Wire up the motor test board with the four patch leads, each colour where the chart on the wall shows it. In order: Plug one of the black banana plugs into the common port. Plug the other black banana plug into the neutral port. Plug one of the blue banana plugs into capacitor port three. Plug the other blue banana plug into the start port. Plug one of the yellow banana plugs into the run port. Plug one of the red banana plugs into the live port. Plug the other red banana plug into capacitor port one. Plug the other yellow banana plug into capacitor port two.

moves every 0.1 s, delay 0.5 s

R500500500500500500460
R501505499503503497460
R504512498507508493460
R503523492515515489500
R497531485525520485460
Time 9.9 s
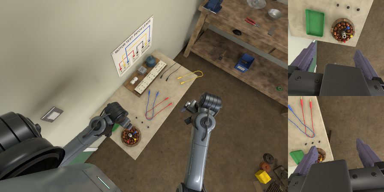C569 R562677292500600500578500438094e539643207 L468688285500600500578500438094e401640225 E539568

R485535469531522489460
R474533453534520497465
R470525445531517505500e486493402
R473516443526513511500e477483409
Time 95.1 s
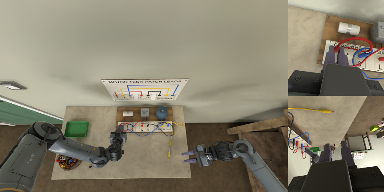C569 R554706238430570484523500403025e620622187 L460727284499571571600500501011e405624259 E500569

hold
L500503500
L500506500e499505493
L500507500e498507490
L500507500e498506490
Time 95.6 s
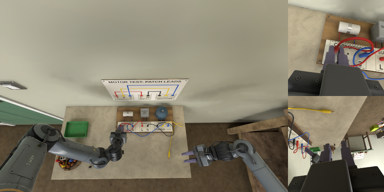C569 R554706238430570484523500403025e620622187 L460727284499571571600500501011e404625257 E500569

L500508500e499506491
L500509499e499506492
L500507499e498504494
hold
hold
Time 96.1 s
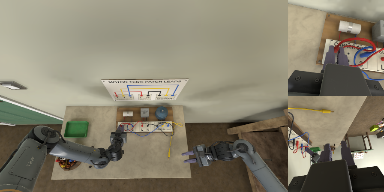C569 R554706238430570484523500403025e620622187 L460729284499570571600500501011e404627255 E500569

L500503499498501500510
L500502499e495501495
L500501499
hold
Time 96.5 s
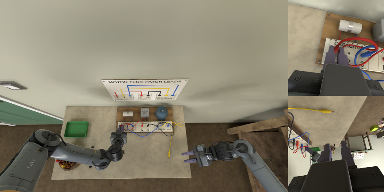C569 R554706238430570484523500403025e620622187 L460730284499570572600500501011e404629252 E500569

hold
hold
hold
hold
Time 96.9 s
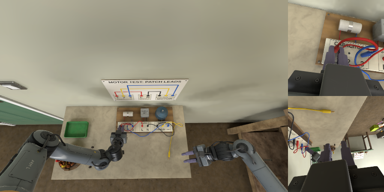C569 R554706238430570484523500403025e620622187 L460730284500570571600500501011e403629251 E500569

L500497497
L500492492e496501495
L500485485498498499500e489502489
L499479479496496497505e482499485
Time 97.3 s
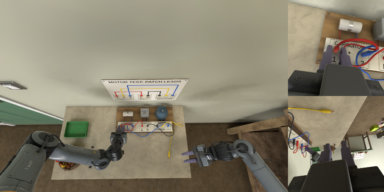C569 R554706238430570484523500403025e620622187 L460731284500571571600500501021e402629251 E500569

L498477476491493492500
L496479475486489488500
L494485478484486486500
L493492479483485485500
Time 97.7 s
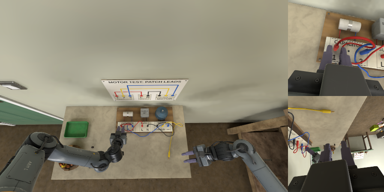C569 R554706238430570484523500403025e620622187 L460728282500571570600500501021e401629250 E500569

R500502501500498500500 L493495479482485484500
R498506503500494500500 L492495479481486484500
R496509505500491500500e501506525 L491494480480486484500e477482481
R493515509500484500500e497511541 L491494479480484484500e481481489
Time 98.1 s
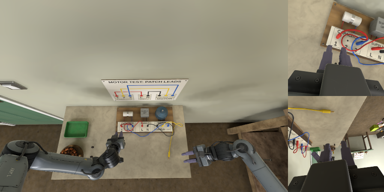C569 R554706238430570484523500403025e620622187 L459719271501582557598487516025e389626243 E500569

R493522512500477500500e486519554 L492494477479484483500
R491524515500474500500e476521560 L491494477478484483500
R489525515500473499500e474514566 L492493477478484483500
R491524514500473499500e475505568 L494493479480485484500
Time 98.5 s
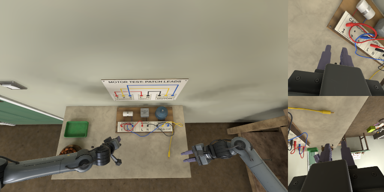C569 R553708238431570480529500404025e619624190 L456716262512593535586473542026e374618229 E500569

R495521513500476499500e474500561 L494493482482486486500
R496518512500480499500e471498551 L495493484484487487500
R496516510500483499500e470497542 L497494485485489487500e495497480
R497511507501488499500e478498527 L497495487487491489500e499508468
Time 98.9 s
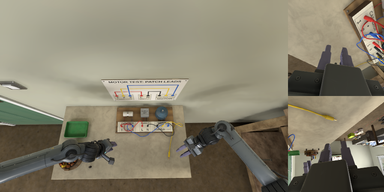C569 R550717244442570458559501420025e614631212 L452713252531595510565471570026e367610225 E500569

R499506504501493500500e487499515 L497496488489492491500e503512464
R500505501500495500500e489499510 L498496491491492492500e506513466
R499504503500495500500e489500510 L496496492491493493500e508513468
R498503503e491500507 L496496492491493493500e509513471
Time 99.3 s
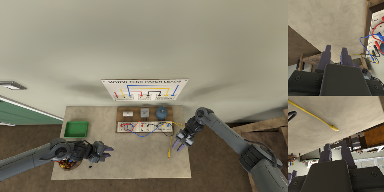C569 R547726249460570441583500445025e601632239 L449709244550586495543481588026e362603221 E500569

R499501501500499499500 L497496493492493493500e510512474
R500500499 L498497495494495495500e508509482
L499498498497498498500e504505492
hold
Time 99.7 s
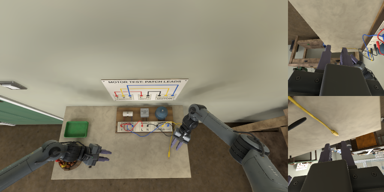C569 R546730251468570437589500455025e594631248 L448707239563577488529491595026e363608206 E500569

hold
hold
R498503496
R496507492500499501500e498501500
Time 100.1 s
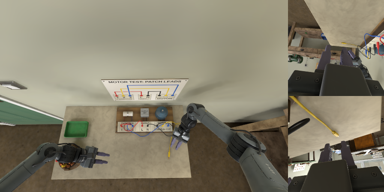C569 R546730252469571436590500456025e591631250 L447706236570570486520499598026e367612196 E500569

R492512485e498500500
R489515481e497501499
R489517480500499500500e495503499
R491517483e492504499
R494515489e491505499 L500500500
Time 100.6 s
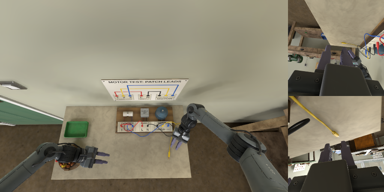C569 R546730251469571436590500456025e591631249 L447705237570570486520499598026e367613195 E500569

R497513494e490504499
R498509497e492503499
R499505499
R500503500
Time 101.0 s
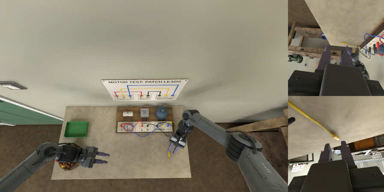C569 R542737243470570436591500458025e589632250 L447706236570570486520499598026e367613195 E500569

hold
R501501500501500500474
hold
hold
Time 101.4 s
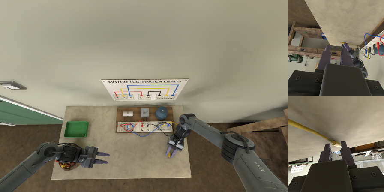C569 R540742240470570436591500458025e585634249 L447705236570570486520499598026e367613195 E500569

hold
hold
hold
hold
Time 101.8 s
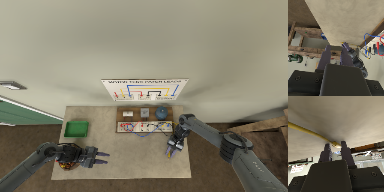C569 R540743240470570436591501458025e585634249 L447706236570570486520499598026e367613195 E500569

R498501500500500500500
hold
hold
hold
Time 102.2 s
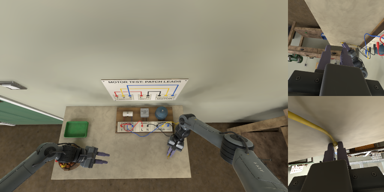C569 R540743240470571436591500458011e585634249 L447706236570570486520499598026e367613195 E500569

R499494500502500500500
R499486501504499500500
R499476501506498499500
R494468503510497498500
R481470508516495498500
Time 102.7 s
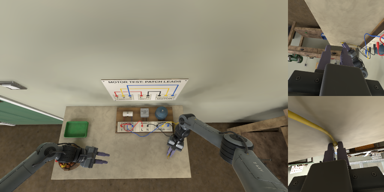C569 R540743240470571436591500458011e584634249 L447706236570570486520499598026e367613195 E500569

R467476514522494497500
R454481518527493496500
R448485520529492496500
R446485522530491496500e473508512
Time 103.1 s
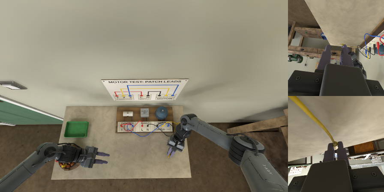C569 R539737240472575440592502460011e594632247 L447705236570570486520499598026e367613195 E500569

R446485523531491496500e466509514
R446484522531492495500e460509513
R446483521531492495500e454506516
R445482522531491495500e448500523
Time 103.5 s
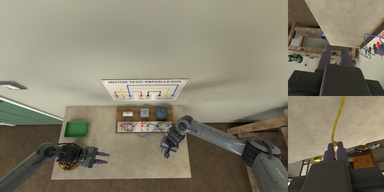C569 R526726246481592465595508470011e600629245 L447706236570570486520499598026e367613195 E500569

R446483522530491495500e440492528
R449487523529492496500e434484528
R456493524526493496500e434480522
R467503526520494497500e444482513
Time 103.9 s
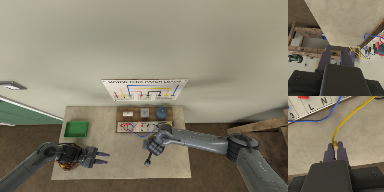C569 R502719256489599508599512488011e586633250 L447706236570570486520499598026e367613195 E500569

R476513527514495498500e458487505
R486519524509497498500e473494499
R492520520505498499500e482498496
R496519516e490501495
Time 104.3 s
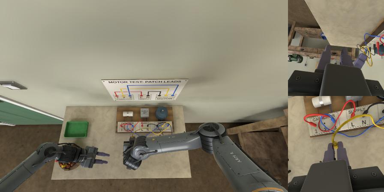C569 R478712265492586551600507505011e560630261 L447706236570570486520499598026e367613195 E500569

R499517513e496503495
R502514509e498503496
R503510507e500501498
R505505505
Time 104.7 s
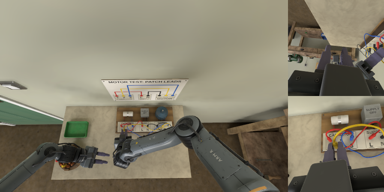C569 R467716277491572569599500512011e540625264 L447706236570570486520499598026e367613195 E500569

R507502502
R507501501
R504501501
R502500501
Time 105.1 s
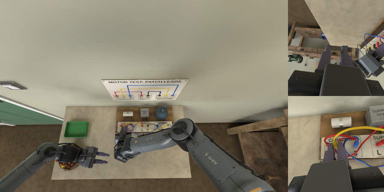C569 R466723283491571570599500513011e537626262 L447706236570570486520499598026e367613195 E500569

hold
hold
hold
R501502500
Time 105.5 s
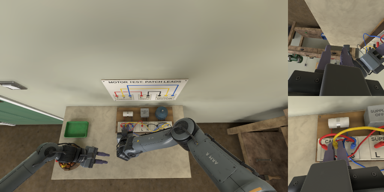C569 R468725284490571570599500513011e538626263 L447706236570570486520499598026e367613195 E500569

R503504501
R502505500
R501504500
R500504500
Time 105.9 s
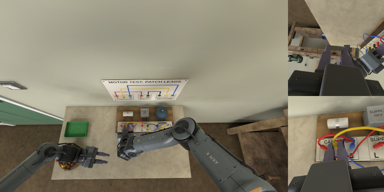C569 R469725284490571570599500513011e539625263 L447706236570570486520499598026e367613195 E500569

R500504500
hold
hold
hold
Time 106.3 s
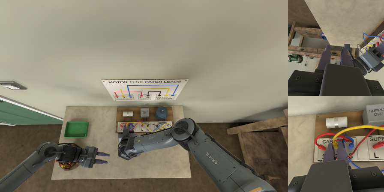C569 R470727285491571570599500513011e538626262 L447706236570570486520499598026e367613195 E500569

R500504499
R500506499
R501507499
R501508499e501506494
R501508499e502507493
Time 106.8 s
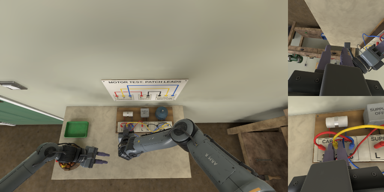C569 R469728285490570570599500513011e538626262 L447706236570570486520499598026e367613195 E500569

R501510498e501506494
Re500505496
hold
hold
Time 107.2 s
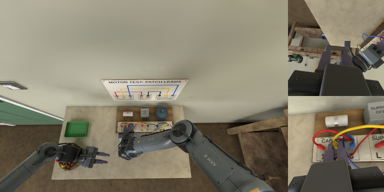C569 R469729285490570571599500513011e537627260 L447706236570570486520499598026e367613195 E500569

R501503499498500500510
R501502499
hold
hold
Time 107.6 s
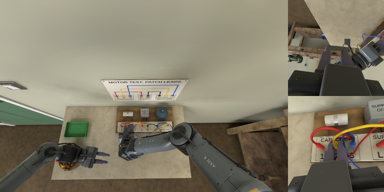C569 R469731285491569571599500513011e537629259 L447706237570570486520499598026e367613195 E500569

hold
R500500500
hold
R500499500
R500497497
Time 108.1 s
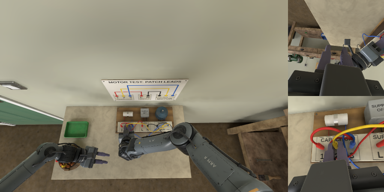C569 R469731284490570571599500513016e537629259 L447706236570570486520499598026e367613195 E500569

R501493493
R502486487
R504480482500500500529
R510476480499501501500
